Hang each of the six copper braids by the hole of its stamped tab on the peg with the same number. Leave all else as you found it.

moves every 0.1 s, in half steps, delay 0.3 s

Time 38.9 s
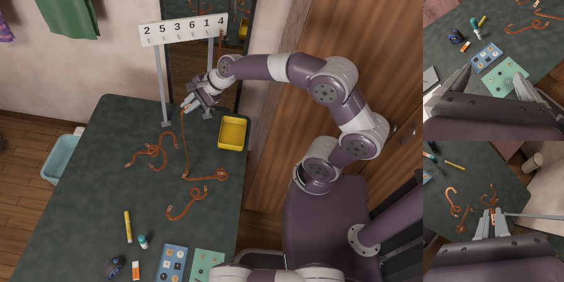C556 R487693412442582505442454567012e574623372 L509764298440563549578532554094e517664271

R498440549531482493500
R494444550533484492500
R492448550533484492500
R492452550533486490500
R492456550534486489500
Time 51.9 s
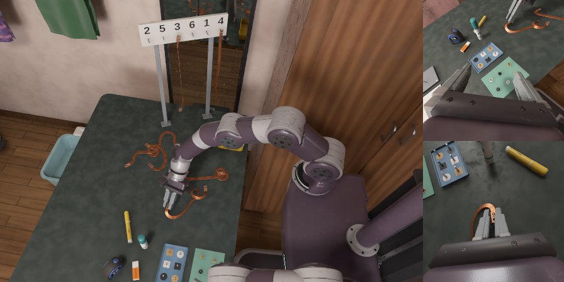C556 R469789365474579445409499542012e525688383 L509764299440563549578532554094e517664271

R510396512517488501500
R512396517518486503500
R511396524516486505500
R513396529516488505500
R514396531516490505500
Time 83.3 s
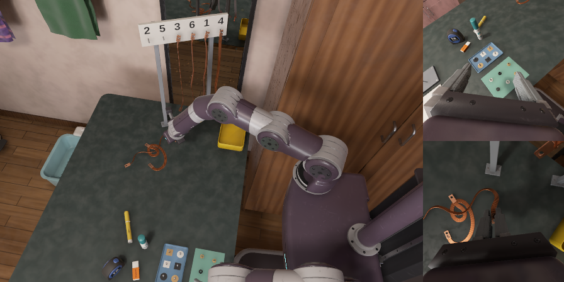C556 R471780441485589542583488554012e519674397 L509764298440563549578532554094e517664271

R498452494508472477500
R498454494508472479500
R498450494508472479500
R500450494508474477500
R498446492508474477500
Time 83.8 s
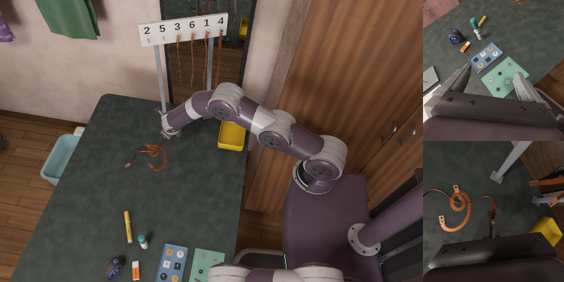C556 R470767440493588547559466573012e519667393 L509764298440563549578532554094e517664271

R500446492506472477500
R500442492506472477500
R500442492508472477500
R498438492506472477500
R498436492506474477500
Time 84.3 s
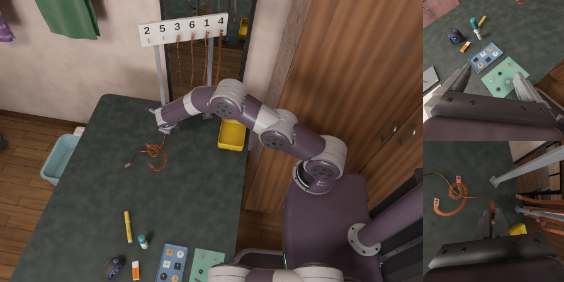C556 R470753438498586551529451582012e520659389 L509764298440563549578532554094e517664271

R500434492506474477500
R500434492506472479500
R497432490506472479500
R497432490506472477500
R498430492506472477500
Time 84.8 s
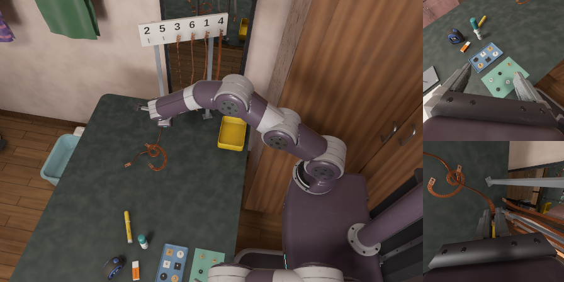C556 R469736436502583556495444583012e522651385 L509764298440563549578532554094e517664271

R498430492506470479500
R498432492506470479500
R498432494506472479500
R496430495506472479500
R496432495507470481500
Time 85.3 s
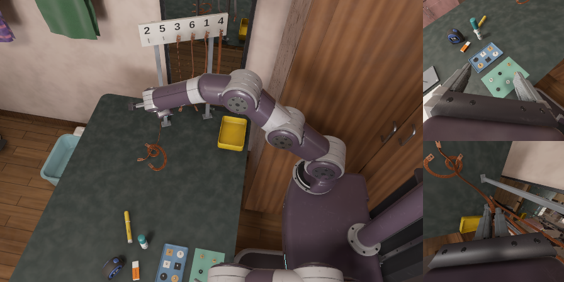C556 R467717434502579561461444573012e526642381 L509764298440563549578532554094e517664271

R497434497507470481500
R498436499507472481500
R496436499507470481500
R494436500507470481500
R494438502509470481500
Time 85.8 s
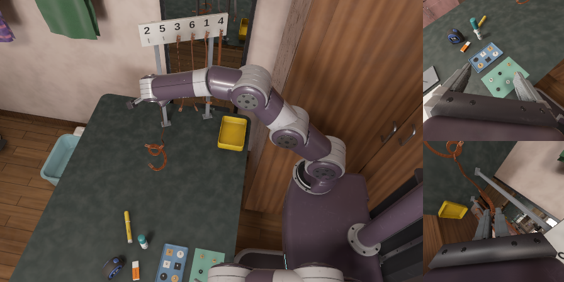C556 R466699433498575566432451555012e530636377 L509764298440563549578532554094e517664271

R495442504509470481500
R495444504509472481500
R494446506509472483500
R494448508509470483500
R495450510509470481500
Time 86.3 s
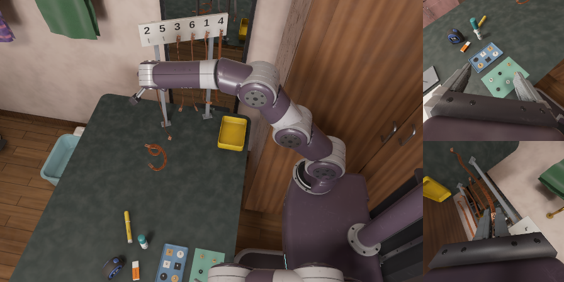C556 R464683434493571570412462529012e534631376 L509764298440563549578532554094e517664271

R493454512511472480500
R492458515511472480500
R493464519511472480500
R494468523509472481500
R494474527509474483500
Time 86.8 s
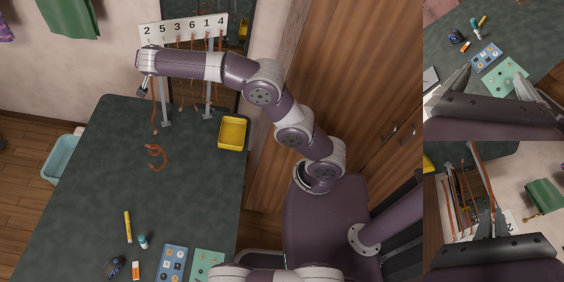C556 R462671436486567573403477503012e536629376 L509764298440563549578532554094e517664271

R495486531507480483500
R494498535505486488500
R493508538504490493500
R493514533
R495514525
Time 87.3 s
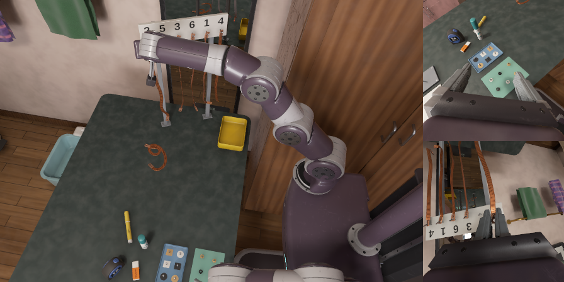C556 R460664443481565574402496478012e536630379 L509764298440563549578532554094e517664271

R497512518
R499506511
R501504504
hold
hold
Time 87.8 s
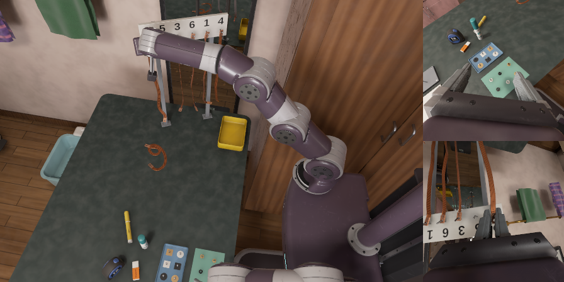C556 R457667452480564574403500474012e533635383 L509764299440563549578532554094e517664271

R503496497500498500500
hold
hold
hold
hold
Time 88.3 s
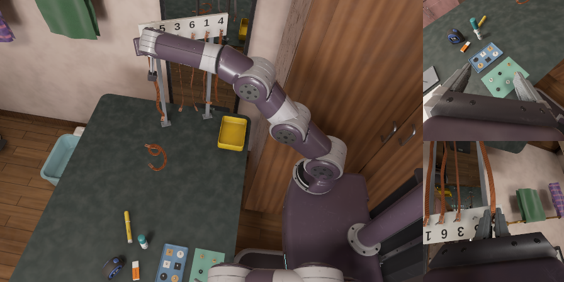C556 R457668452479564574404500473012e533635384 L509764298440563549578532554094e517664271

hold
hold
hold
hold
hold
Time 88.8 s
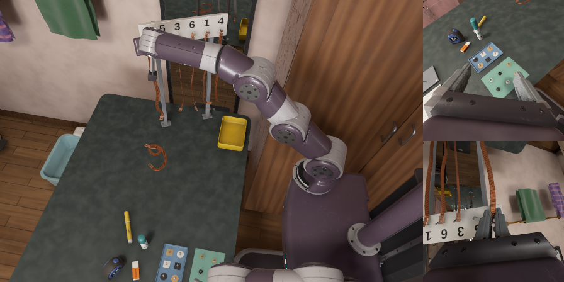C556 R457668452479564574404500473012e533635384 L509764298440563549578532554094e517664271

hold
hold
hold
hold
R504504501
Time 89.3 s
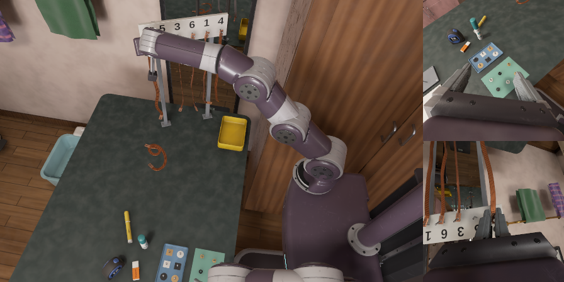C556 R457668452479564574404500473012e533635384 L509764298440563549578532554094e517664271

R506510505
R504508507
R502504506
R500504506
R500504508
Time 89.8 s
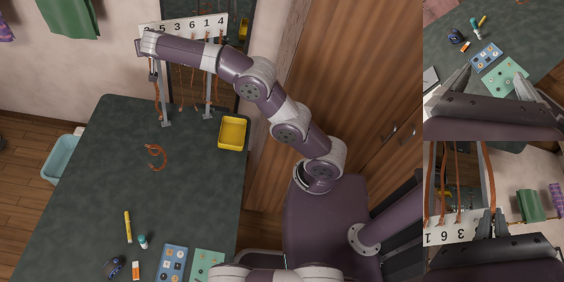C556 R457670453479564574404500473012e533635384 L509764298440563549578532554094e517664271

R501504510
R499504511
R499504509
R499502509
R500500508
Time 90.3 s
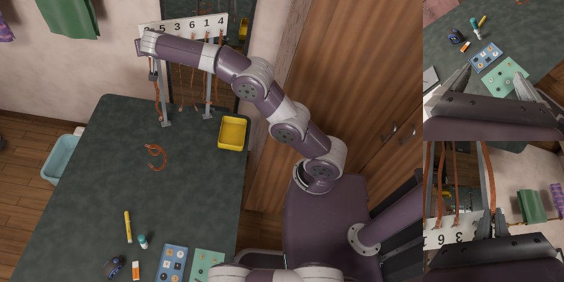C556 R457672456480565574404500473012e533637386 L509764298440563549578532554094e517664271

R500498508
hold
hold
R503498497
hold
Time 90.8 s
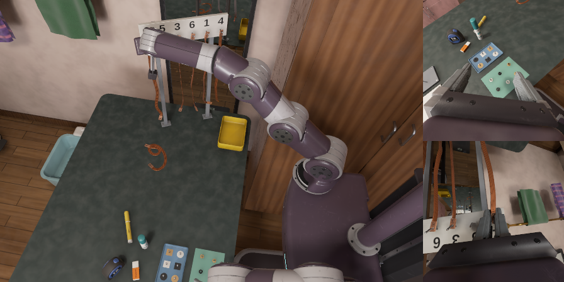C556 R456673458479564574404500473012e531639387 L509764299440563549578532554094e517664271

hold
hold
hold
hold
hold
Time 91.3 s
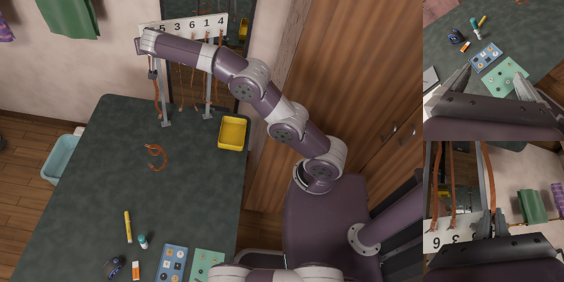C556 R456673459479564574404500473012e531639387 L509764298440563549578532554094e517664271

hold
hold
hold
hold
hold
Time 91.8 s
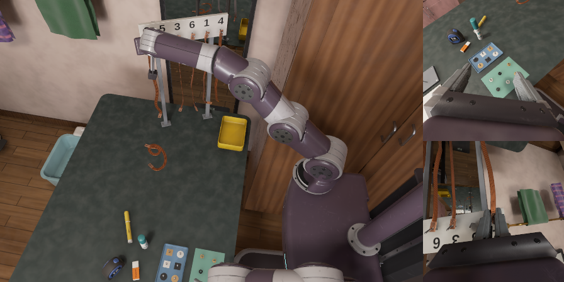C556 R456673459479564574404500473012e531639387 L509764298440563549578532554094e517664271

hold
hold
hold
hold
hold
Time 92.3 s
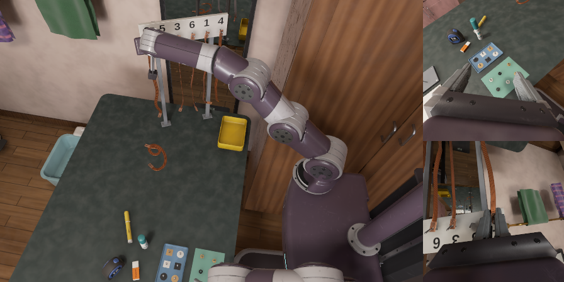C556 R456673459479564574404500473012e531639387 L509764298440563549578532554094e517664271

R504496499500500500514
hold
R503498497
hold
hold
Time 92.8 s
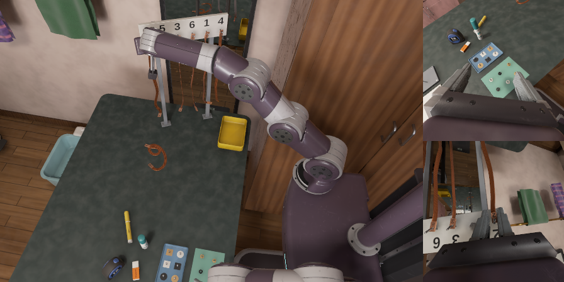C556 R456673459479564574404500473026e531639388 L509764298440563549578532554094e517664271

R505496490
R508496479
R512496465502498499500
R515498452503496495500
R518502442509492489500
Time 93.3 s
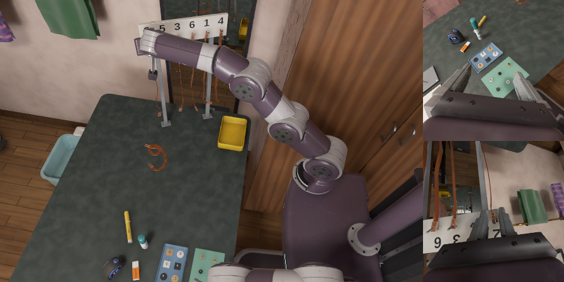C556 R456673457480564574404500473026e531639387 L509764299440563549578532554094e517664271

R517510440515486487520
R516514449519480486500
R514516458520476483500
R513520469520476483500
R511524476520474483500
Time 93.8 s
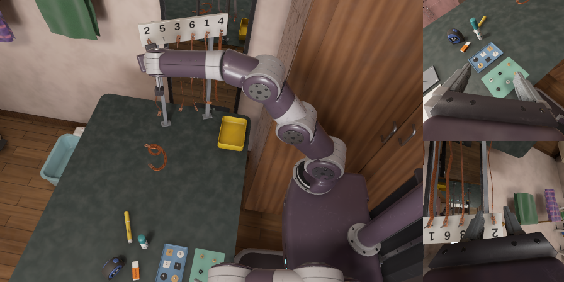C556 R459674445478560577406508467044e537629379 L509764298440563549578532554094e517664271

R507526481518472484500
R506526486518474482500
R506530486518474482500
R505530488516472483500
R505532488513472481500
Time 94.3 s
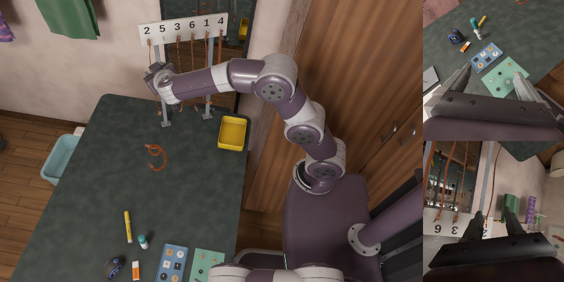C556 R462681437466548581421532448046e542624374 L509764298440563549578532554094e517664271

R505536490515472481500
R503538491515472481500
R503538491513472481500
R503538491511472482500e500512508
R503540489511472482500
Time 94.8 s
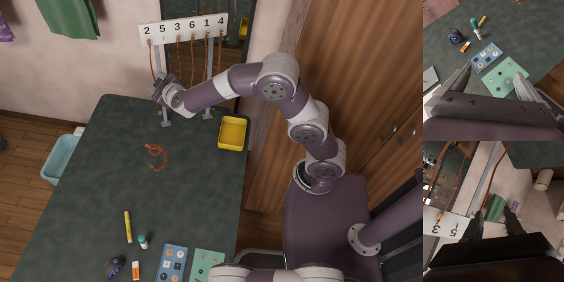C556 R462690434453543577445554437046e543623374 L509764298440563549578532554094e517664271

R501538489511470482500
R501538489511470482500
R498542488511470482500
R498542488509470483500
R498542486509468483500
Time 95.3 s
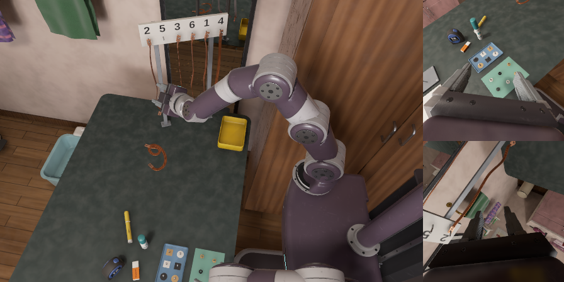C556 R462701431441544568474569433046e542626376 L509764298440563549578532554094e518664271

R497540484509468483500
R497540484508468485500
R495540483508468485500
R494540481508468485500
R494540481508466485500
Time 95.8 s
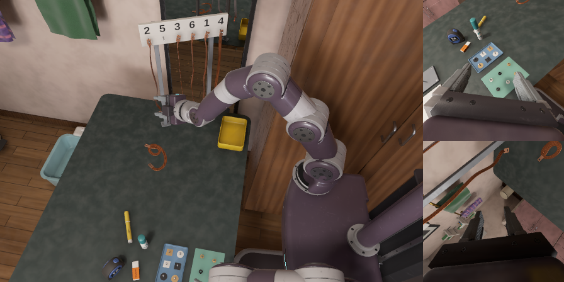C556 R460713428431549553506577437046e540630381 L509764298440563549578532554094e517664271

R494538479506466486500
R494538481506468486500
R495540478508468485500
R495540478508466485500
R496538480508466485500
